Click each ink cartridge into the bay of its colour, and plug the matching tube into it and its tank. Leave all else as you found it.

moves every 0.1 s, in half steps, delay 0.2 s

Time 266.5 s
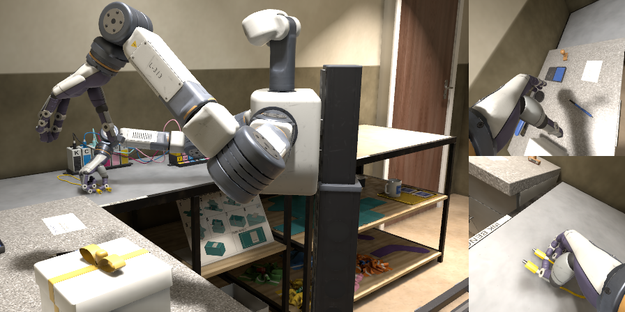C513 R382618615522595478429500429001t518534606i519556608m506543574r490540566l479539559e466580653 L428538455500600500599500488096t515512623i521394624m504394625r487393622l472396602e505544419

Rt500500499i500499499
R500502500t500505498i501495497m500500498r500500498l500500499
R500496500t501509496i502492495m500500497r500500497l500500497
R500482500t501510496i502491495m500500497l501500497
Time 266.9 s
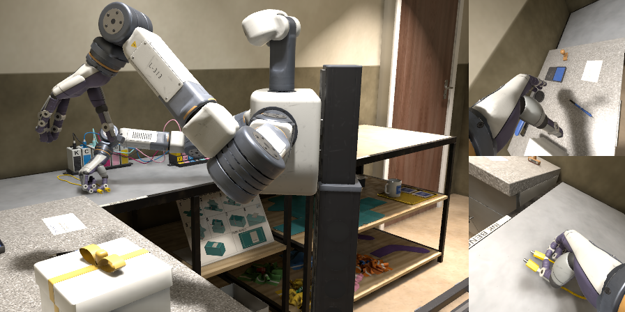C513 R381618615522595478429500429000t518535606i519554608m506543574r490540566l479539559e466580653 L428538455500600500599500488096t515512623i521394624m504394625r487393622l472396602e505544419

R500470500t501506497i501494497m500500497r500500497
R500464500t500503498i499496498m500500497r500500497l501501498e497478510
R500464500t500503499m500500497l500500498e497478510
R500468500m500500497r500500497l500500498
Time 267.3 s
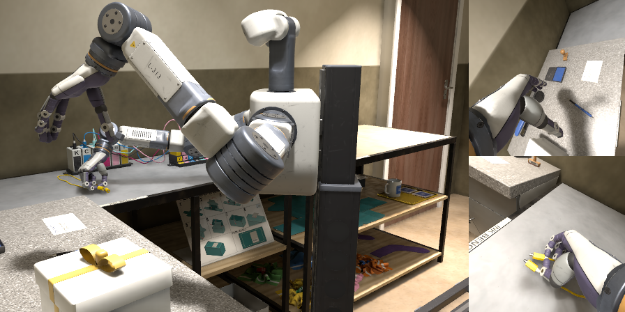C513 R381614615522595478429500429000t518537606i521553608m506543571r490540563l479539556e466579654 L428538455500600500599500488096t515512623i521394624m504394625r487393622l472396602e505544419

R500478500m500500497l500500498
R500488500
Rm500500497r500501498l500501498
hold
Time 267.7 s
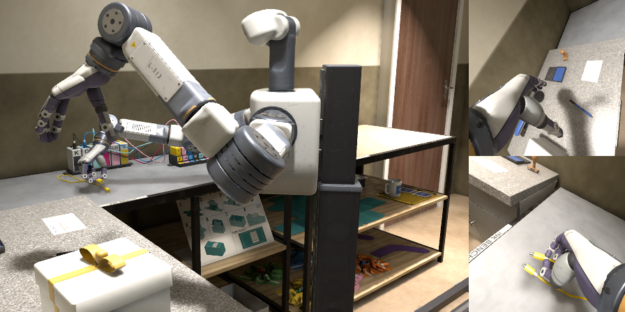C513 R381608615522595478429500429000t517536606i519553608m506544567r490540560l479539554e465575655 L428538455500600500599500488096t515512623i521394624m504394625r487393622l472396602e505544419

hold
Rm500501499r500501498l500501499
hold
hold
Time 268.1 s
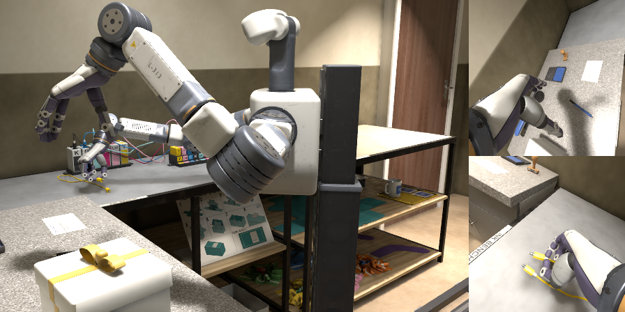C513 R381608615522595478429500429000t517536606i519553608m507544565r490541558l478540552e465575655 L428538455500600500599500488096t515512623i521394624m504394625r487393622l472396602e505544419

hold
hold
R501478510508498507500
R502456524516496516500
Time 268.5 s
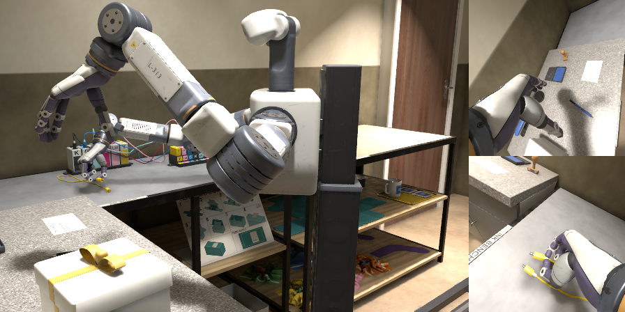C513 R381608615522595478429500429000t517536606i519553608m507544564r490542557l478541551e465575655 L428538455500600500599500488096t515512623i521394624m504394625r487393622l472396602e505544419

R502444554525496525500
R502446582529494530500
R503448600531492534500
R503450605531492534500
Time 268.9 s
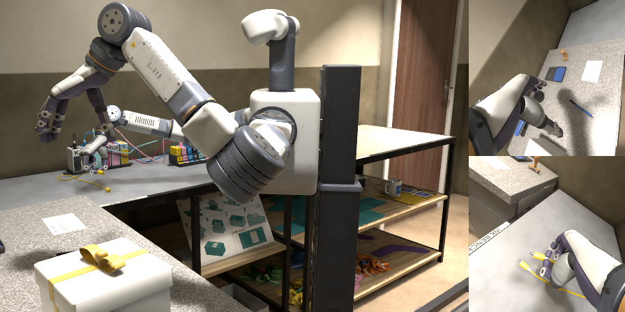C513 R381599624509599491431500428000t517536606i519553608m507545564r490542557l478541551e469571663 L428538455500600500599500488096t515512623i521394624m504394625r487393622l472396602e505544419

R503452605531494534500
R503454605530494536500
R503458608530492536500
R502462609532492537500e553486548
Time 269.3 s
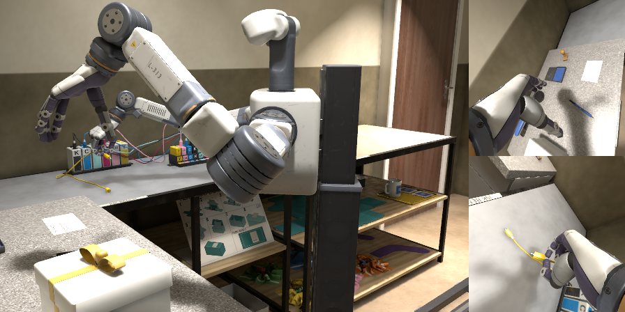C513 R380588647483597514435500424000t517536606i519553608m507545564r490542557l478541551e478568675 L428538455500600500599500488096t515512623i521394624m504394625r487393622l472396602e505544419

R502466609531494538500
R503470612530494540500
R503476612530492540500r500501500
R501476616530492540500
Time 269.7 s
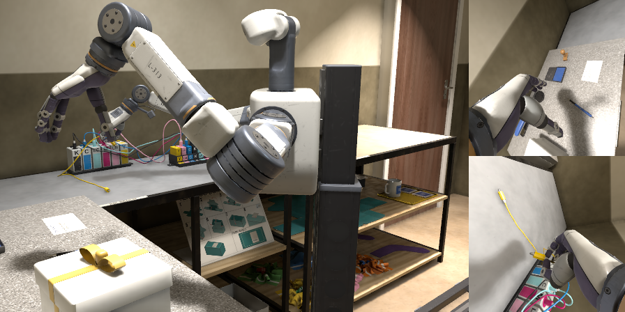C513 R380579672456583534439500421000t517536606i519553608m507545564r490542557l478541551e490566684 L428538455500600500599500488096t515512623i521394624m504394625r487393622l472396602e505544419

R501478616529492542500
R500484613529492542500
R501496599529492542500t501505498i501495497
R500510581527492541500
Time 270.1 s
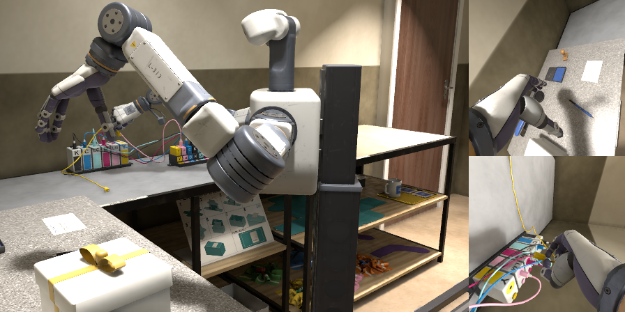C513 R379573697432557546444500417000t517536606i519553608m507545564r490542557l478541551e501569690 L428538455500600500599500488096t515512623i521394624m504394625r487393622l472396602e505544419

R501524551522496533500m500500499
R502530522515498522500i501496498
R500520504507498511500
hold
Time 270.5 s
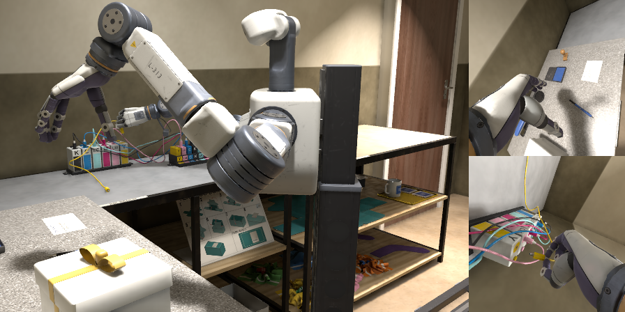C513 R378575712418529550448500415000t517536606i519553608m507545564r490542557l478541551e507576689 L428538455500600500599500488096t515512623i521394624m504394625r487393622l472396602e505544419

R499500497502500501500
hold
hold
hold
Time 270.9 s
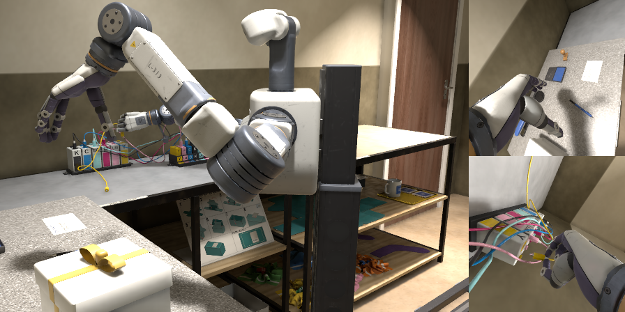C513 R378576712417525550448500414000t517536606i519553608m507544563r490542557l478541551e507577689 L428538455500600500599500488096t515512623i521394624m504394625r487393622l472396602e505544419

R500500500
hold
hold
hold
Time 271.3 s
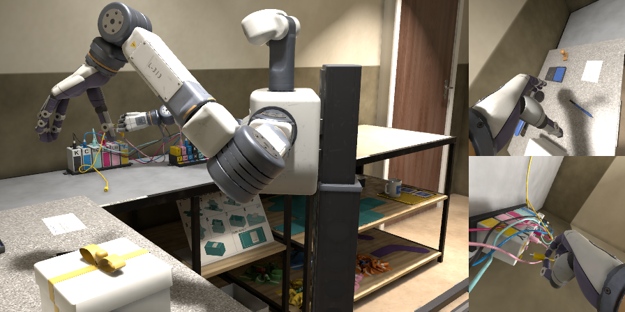C513 R378577712417525550448500414000t517536606i519553608m507544563r490542557l478541551e507577689 L428538455500600500599500488096t515512623i521394624m504394625r487393622l472396602e505544419

hold
hold
hold
hold
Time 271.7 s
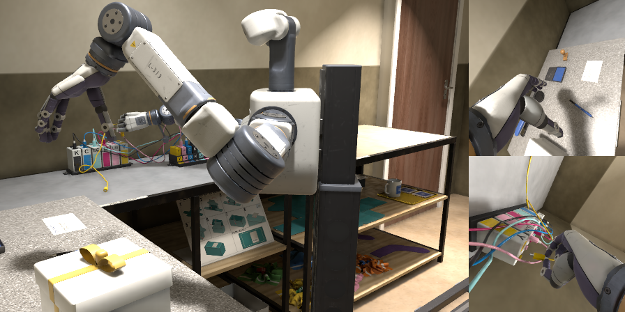C513 R378577712417525550448500414000t517536606i519553608m507544563r490542557l478541551e507577689 L428538455500600500599500488096t515512623i521394624m504394625r487393622l472396602e505544419

hold
hold
hold
hold
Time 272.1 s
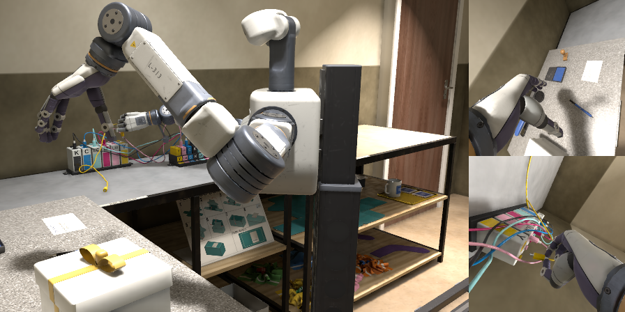C513 R378577712417525550448500414000t517536606i519553608m507544563r490542557l478541551e507577689 L428538455500600500599500488096t515512623i521394624m504394625r487393622l472396602e505544419

hold
hold
hold
hold
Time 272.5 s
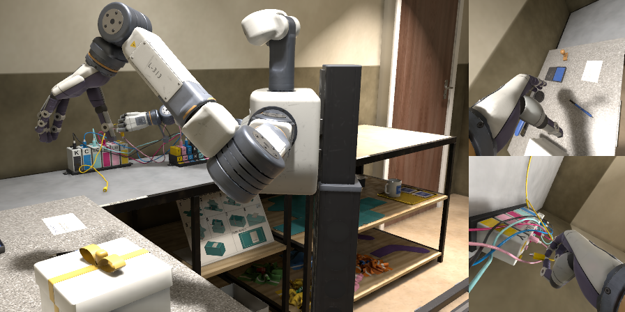C513 R378577712417525550448500414000t517536606i519553608m507544563r490542557l478541551e507577689 L428538455500600500599500488096t515512623i521394624m504394625r487393622l472396602e505544419

hold
hold
hold
hold
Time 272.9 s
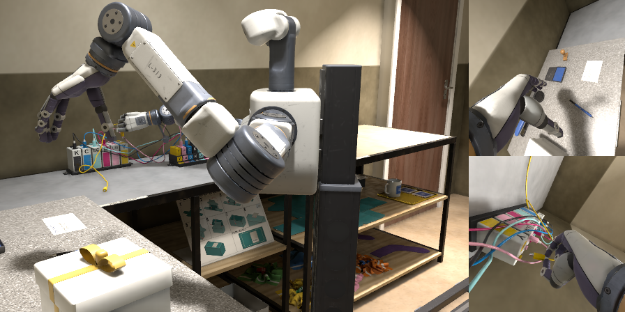C513 R378577712417525550448500414000t517536606i519553608m507544563r490542557l478541551e507577689 L428538455500600500599500488096t515512623i521394624m504394625r487393622l472396602e505544419

R500504500496500502500
R501510498494500503500t502506497i501494496
R500514496491500504500i501493496r499501499
R500514496491500504500l500501500
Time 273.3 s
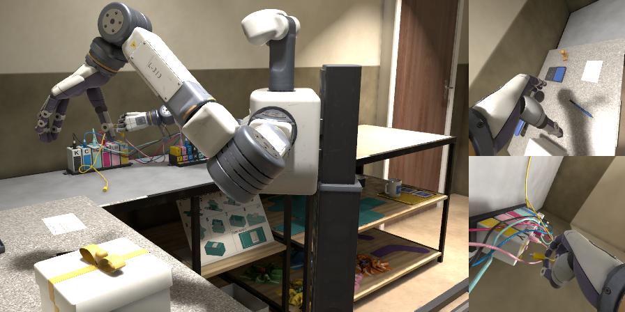C513 R379577712417525550448498414000t517536606i519553608m507544563r490542557l478541551e507579689 L428538455500600500599500488096t515512623i521394624m504394625r487393622l472396602e505544419

R500512496491500504500
R499510497494500503500
R499510497
R500510500e503498502
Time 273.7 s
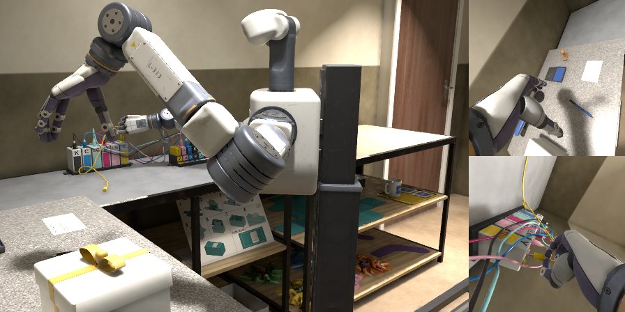C513 R379580711416526548449491415000t517536606i520552608m507544563r489543556l478542551e507581688 L428538455500600500599500488096t515512623i521394624m504394625r487393622l472396602e505544419

R500512500e503498502
R502510501e503504499
R502512504t501507497m500501500
R501512507t501509496i501492495
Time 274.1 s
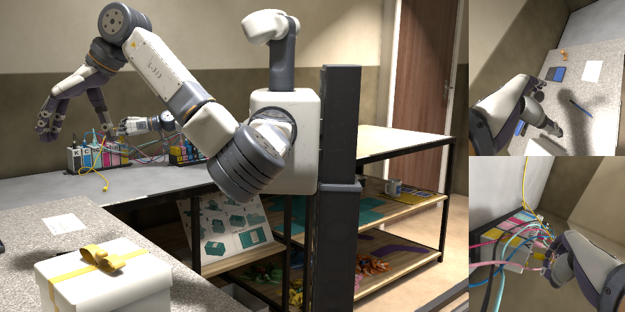C513 R379581710416525548449490415000t517536606i519552608m507544563r489543556l478542551e508582688 L428538455500600500599500488096t515512623i521394624m504394625r487393622l472396602e505544419

R499514506t502510495i502490494
R498518503t502511494i502489493
R498518503t503513493i503488492
R498516503499500497500t503514493i503487491
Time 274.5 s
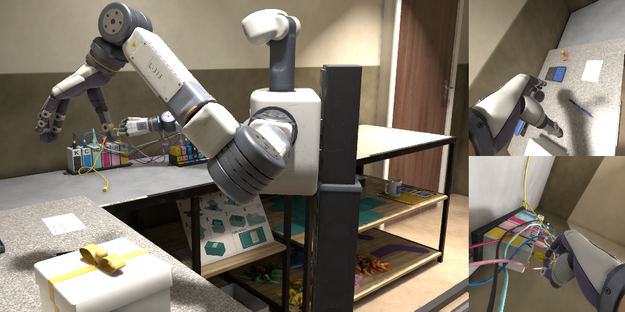C513 R379582711416525548449490415000t517537606i519553608m507545563r489543556l478542551e508582687 L428538454500600500599500488096t515512623i521394624m504394625r487393622l472396602e505544419

R499516502
hold
R499518502t503515491i504485489
R499526502t503517490i504483488
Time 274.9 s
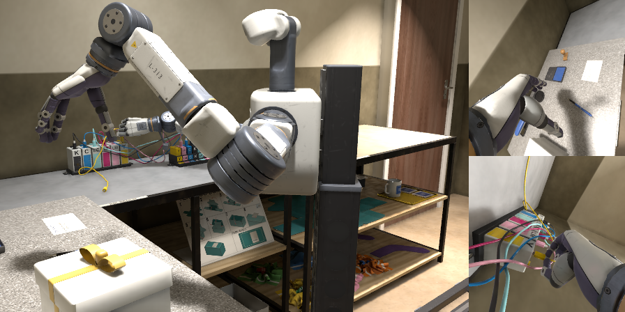C513 R379582711416526548448490415000t517538606i519553608m507545563r489543556l478542551e508582687 L428538454500600500599500488096t515512623i521394624m504394625r487393622l472396602e505544419

R499536502
R499544502
R498554503
R500548504
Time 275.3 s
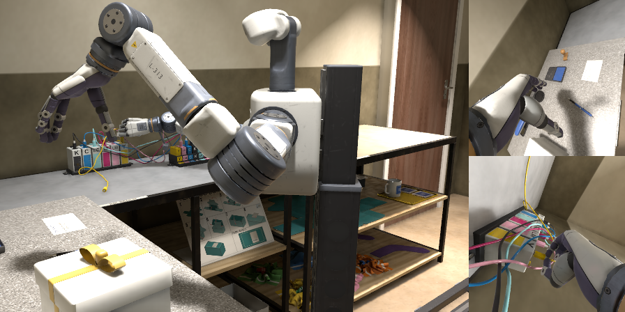C513 R379583711416525548448490415000t516538606i519553608m507545563r489543556l478542551e507584686 L429538454500600500599500488096t515512623i521394624m504394625r487393622l472396602e505544419

hold
hold
hold
R499532502
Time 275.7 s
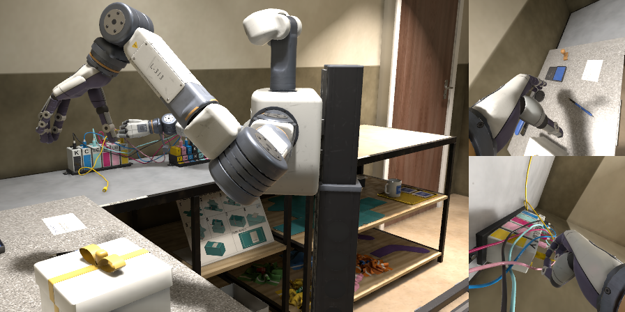C513 R379584711416524548448489415000t516539606i519554608m507545563r489543556l478542551e507584686 L429538454500600500599500488096t515512623i521394624m504394625r487393622l472396602e505544419

R500516500t503513492i503484490
R500504500t503512493i503485491
R503496499t503511493i503486491
R503494499t503510494i503487492
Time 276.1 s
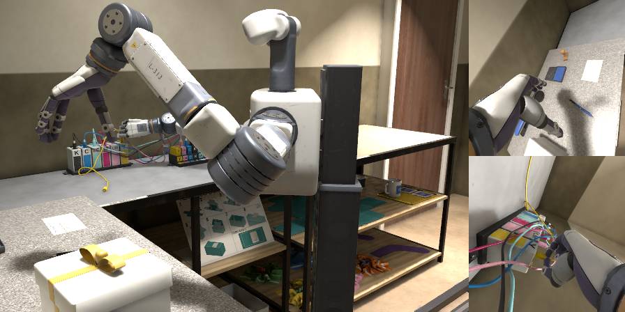C513 R379584711416526548448490415000t516539606i519553608m507545563r489543556l478542551e508583687 L428538455500600500599500488096t515512623i521394624m504394625r487393622l472396602e505544419

hold
R502496501t502510494i503488493
hold
hold
Rt501506496i501494495m500500502r500499501l501499501
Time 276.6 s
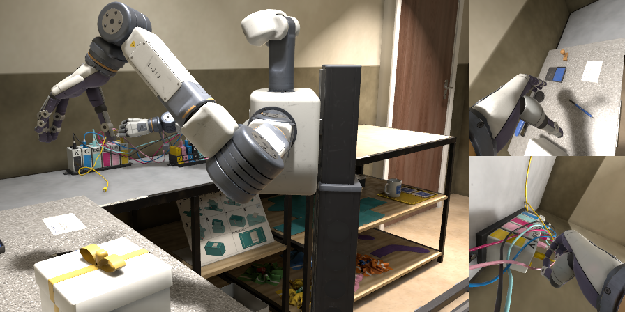C513 R379583711416526548449490415000t517538606i519553609m507545563r489543556l478542551e508582687 L428538455500600500599500488096t515512623i521394624m504394625r487393622l472396602e505544419

R502498501t501498500i500504498m500499504r500499504l501498505
Rt500493501i499510499m500497508r500498505
R503498499t500491502i499511500m500499508r500498508
R508502493t500493501
R516504488t500497499m500501504r501498503l500500502
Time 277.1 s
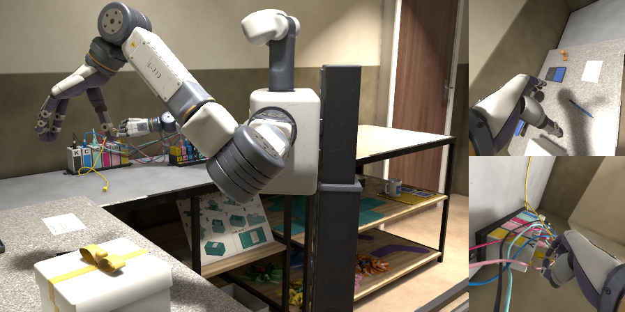C513 R379583712416526548448490415005t518532607i518561607m507543570r490541562l478540556e508582687 L428538455500600500599500488096t515512623i521394624m504394625r487393622l472396602e505544419

R531502481498502496500t500500499i500501500r500500502e544480523
R545498470495504493500i500499500e559458534
R543498453492504486500l500500501e553434537
R531500442487506479500l500500501e533434528
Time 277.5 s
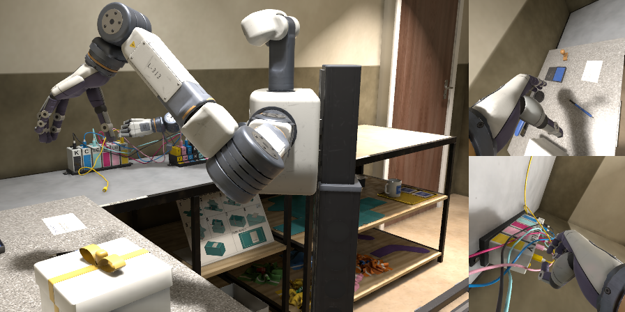C513 R386583707418529549447490416010t518530606i518565608m507544574r490540566l478540558e517578692 L428538455500600500599500488096t515512623i521394624m504394625r487393622l472396602e505544419

R522502432484510472500e513460514
R507506410475514463500e472506493
R494506393466520455500l501499501e435530477
R485506385460524452500
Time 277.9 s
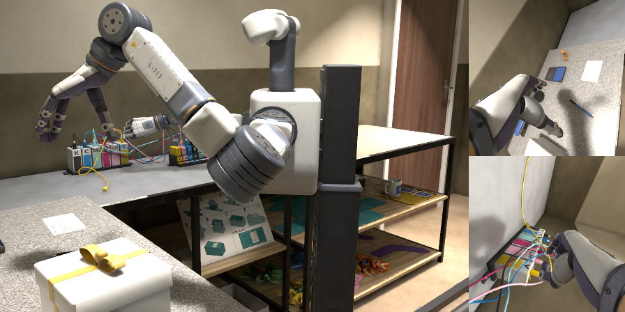C513 R391584692429550549440492420009t518530606i518564608m507544574r490540566l478540559e519570695 L428538455500600500599500488096t515512623i521394624m504394625r487393622l472396602e505544419

R482508382459524451500
R483516380455524454500
R484522383454524455500
R486528386452524459500
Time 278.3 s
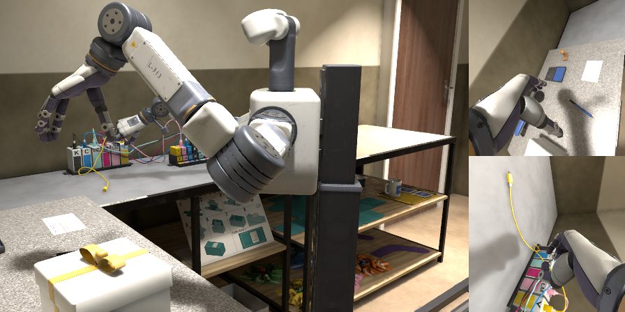C513 R389588667460584538425494435009t518530606i518564608m507544574r490540566l479539559e499575686 L428538455500600500599500488096t515512623i521394624m504394625r487393622l472396602e505544419

R486532386451524461500
R485538388449524464500
R487540394449524469500
R489544411450522471500
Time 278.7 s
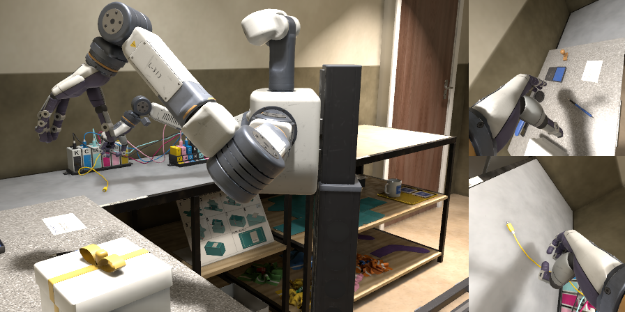C513 R387595641492599508413497451009t518530606i518564608m507544574r490540566l479539559e483579674 L428538455500600500599500488096t515512623i521394624m504394625r487393622l472396602e505544419

R492548433454520476500
R495546460463518484500
R496536486475512491500
R498522499487506495500
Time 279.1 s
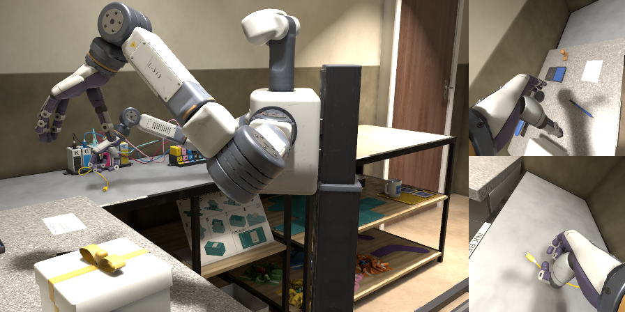C513 R386605624509596475406500465009t518530606i518564608m507544574r490540566l479539559e479586665 L428538455500600500599500488096t515512623i521394624m504394625r487393622l472396602e505544419

hold
hold
hold
hold
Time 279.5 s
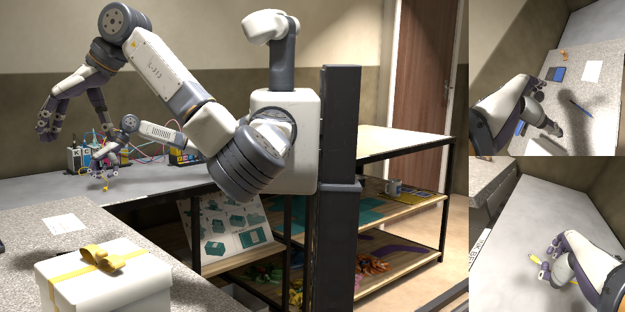C513 R386608624511595469405500468009t518530606i518564608m507544574r490540566l479539559e479588665 L428538455500600500599500488096t515512623i521394624m504394625r487393622l472396602e505544419

R501508498
R503518495
R504528493500502500500
R501534494502502501500
R503536495
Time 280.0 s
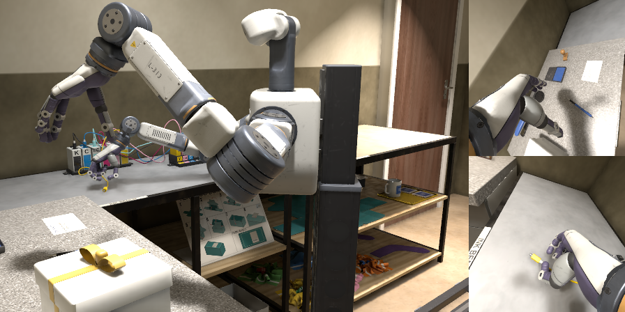C513 R386611623510595469405500468009t518530606i518564608m507544574r490540566l479539559e480589664 L428538455500600500599500488096t515512623i521394624m504394625r487393622l472396602e505544419

R501530498
R500522500
R500514500
hold
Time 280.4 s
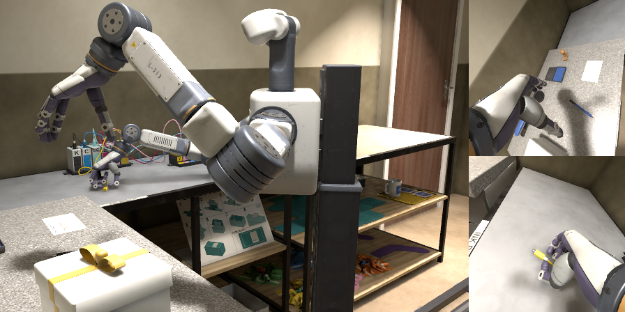C513 R387617623510595470405500468009t518530606i518564608m507544574r490540566l479539559e482592664 L428538455500600500599500488096t515512623i521394624m504394625r487393622l472396602e505544419

hold
Rt500505500i500495500
hold
Ri501495500
Ri501495500
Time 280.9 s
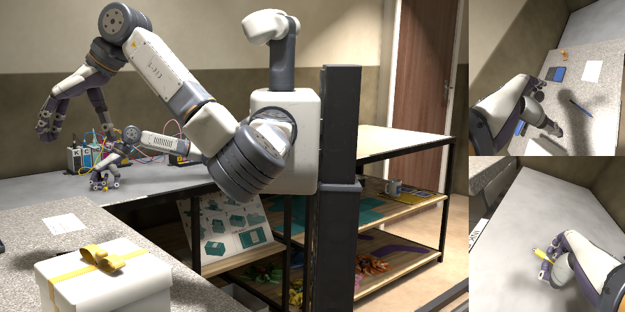C513 R387618623510595470405500468006t518532606i518562608m507544574r490540566l479539559e482592664 L428538455500600500599500488096t515512623i521394624m504394625r487393622l472396602e505544419

Ri501495500
Rt499497500i500495500
Rt500496500i500495500
Rt500500499i500499499
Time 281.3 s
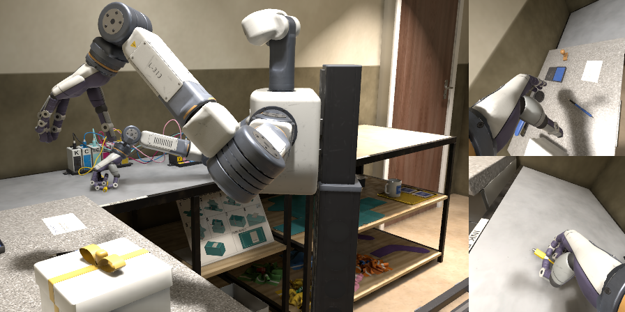C513 R387618623510595470405500468000t518535606i519556608m507544574r490540566l479539559e482592664 L428538455500600500599500488096t515512623i521394624m504394625r487393622l472396602e505544419

Rt501505498i501497497m500500498r500500498l500500499
Rt501510497i501494496m500500497r500500497l501500497
Rt501509497i502493496
Rt500506498i501495498m500500497r500500497
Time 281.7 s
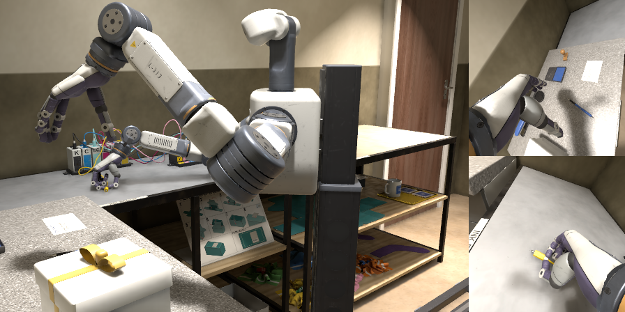C513 R387618623510595470405500468000t518535605i519553607m507544573r490540566l479539559e482592664 L428538455500600500599500488096t515512623i521394624m504394625r487393622l472396602e505544419

Rt500503499i500497499m500500497r500500497l501500498
Rm500500497l500500498
R498498499m500500497r500500497l500500498
R500492500t500504499m500500497r500500497l500500498
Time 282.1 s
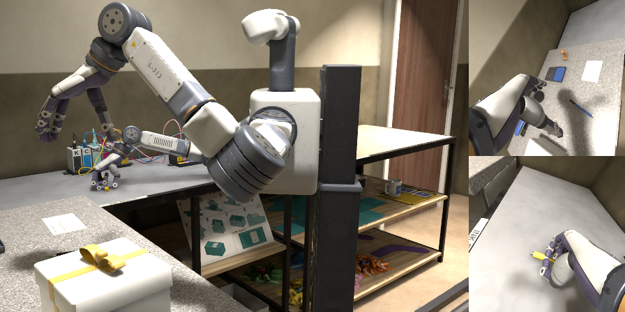C513 R387618623510595470405500469000t518536605i519553607m507544569r490540562l479539556e482592664 L428538455500600500599500488096t515512623i521394624m504394625r487393622l472396602e505544419

R500484500
R500474500m500500497r500501498l500501498
R500466500
R500464500
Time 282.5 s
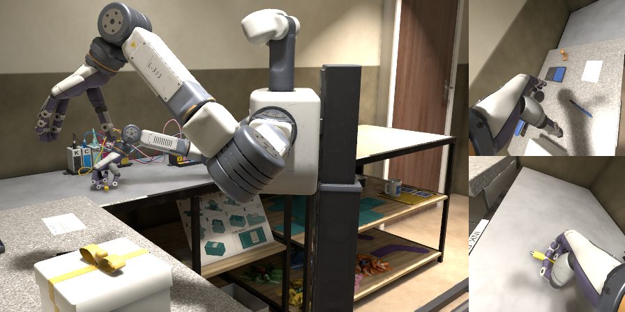C513 R387616623510595470405500469000t517536606i519553607m507544566r490540559l479539553e481591664 L428538455500600500599500488096t515512623i521394624m504394625r487393622l472396602e505544419

R500468500i501496498m500501499r500501499l500501499
R500474500
R500482500
Rr500501499
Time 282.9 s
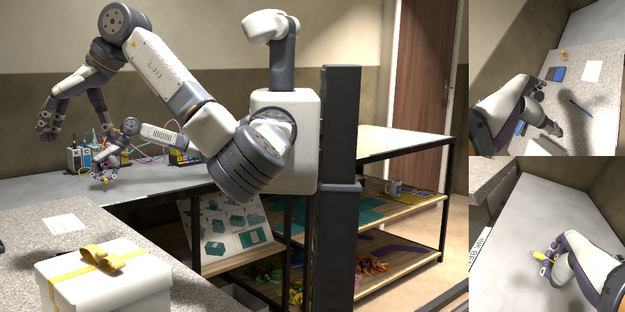C513 R387608623510595470405500469000t517536606i519553608m507545564r490541558l478541552e480589665 L428538455500600500599500488096t515512623i521394624m504394625r487393622l472396602e505544419

hold
hold
R505478507510504503500e503484515
R514458520519506506500
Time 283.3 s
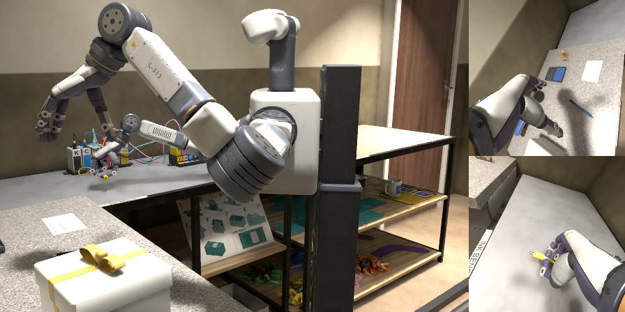C513 R387607623510595470405500469000t517536606i519553608m507545564r490542557l478541552e480588665 L428538455500600500599500488096t515512623i521394624m504394625r487393622l472396602e505544419

R531450547530510508500t501505498i501495498
R545456571536512509500t501506497i501494497r499501499l500501500
R549458588538512510500t501507497m500500499
R553460592539512508500t501508497i501493496
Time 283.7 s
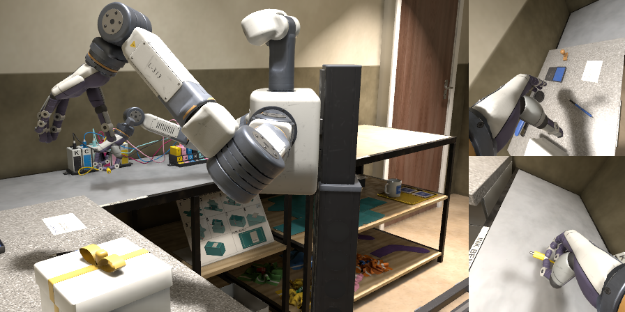C513 R391599630504599486403500474000t517536606i520553608m507545564r490542557l478541552e484582673 L428538455500600500599500488096t515512623i521394624m504394625r487393622l472396602e505544419

R553462592540512507500t501509496i501492495
R552464591540512507500t501510495i501491494
R552466591541512505500
R553470592542512503500l501500499
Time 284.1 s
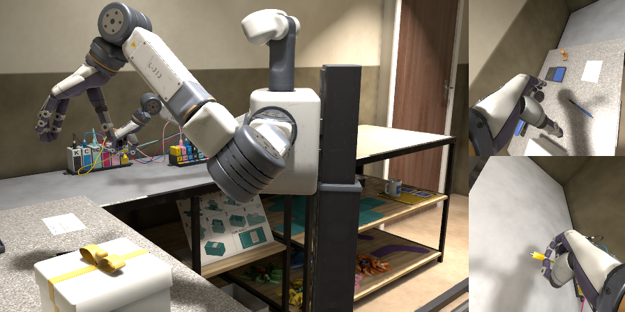C513 R402590651497599515401499483000t517537606i520553608m507545563r489543556l478542551e495576684 L428538455500600500599500488096t515512623i521394624m504394625r487393622l472396602e505544419

R554472595542512503500
R554476595542514503500
R554480595543514501500
R553484597542514499500t501506497i499493496
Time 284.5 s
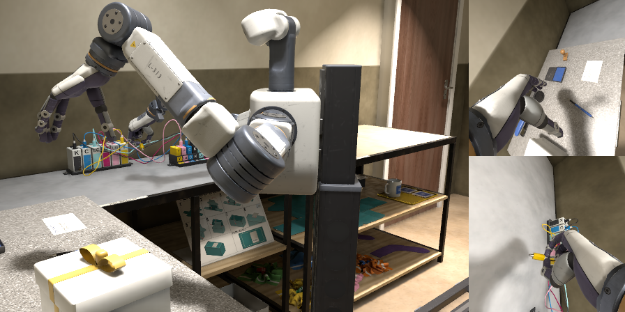C513 R413583673496589545400500492000t517537606i521553608m507545563r489543556l478542551e507569692 L428538455500600500599500488096t515512623i521394624m504394625r487393622l472396602e505544419

R552488599542512499500t501503499i499496498
R552488599542512499500l500500501
R551490596542512499500t502504498
R551494596543514497500m500500501
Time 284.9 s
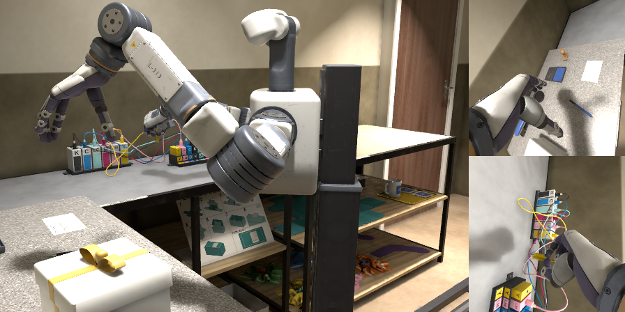C513 R425579695501571570400500502000t516537606i519553608m507545563r489543556l478542551e521562697 L428538455500600500599500488096t515512623i521394624m504394625r487393622l472396602e505544419

R546506586544514495500
R537518572544514495500
R520526541535510495500t502505498i501495497
R507530516525508496500
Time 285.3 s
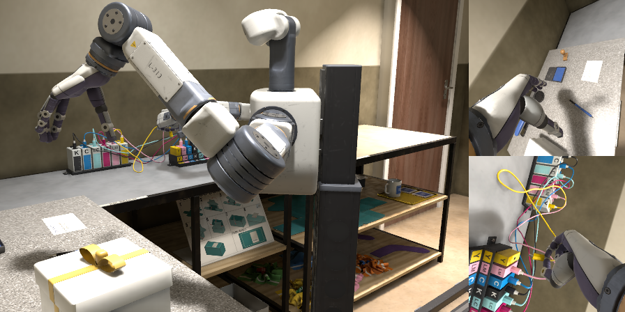C513 R435578715511545589401500512000t516536606i519553608m507545563r489543556l478542551e531557699 L428538455500600500599500488096t515512623i521394624m504394625r487393622l472396602e505544419

R501520503513504498500
R500508500
hold
hold
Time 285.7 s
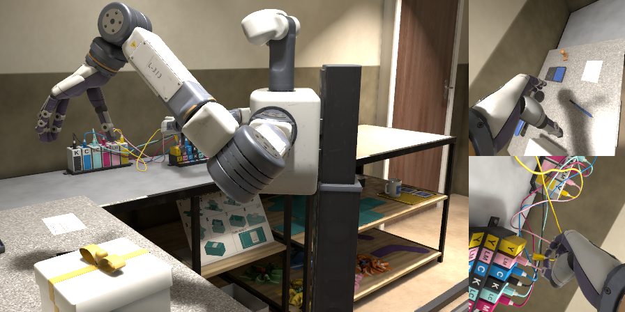C513 R437582719516530594401500517000t517536606i520553608m507545564r489543556l478542551e530560699 L428538455500600500599500488096t515512623i521394624m504394625r487393622l472396602e505544419

R499506497506500515500t501506497i500494496
R499512497510500527500t502507497i501493496m500500499
R501514498511500529500
R501510498509500528500
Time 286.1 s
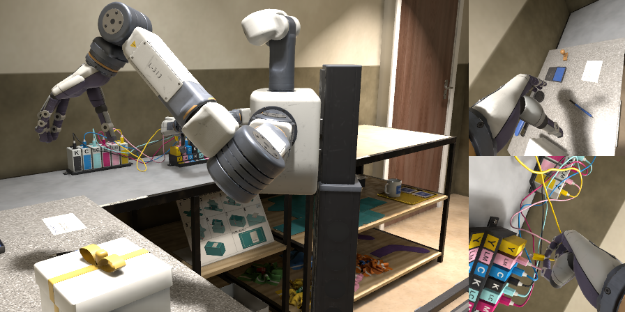C513 R437583719514529595402493516000t516537606i519553608m507545564r489543556l478542551e531560699 L428538455500600500599500488096t515512623i521394624m504394625r487393622l472396602e505544419

R501506498
R500502500502500505500
hold
hold
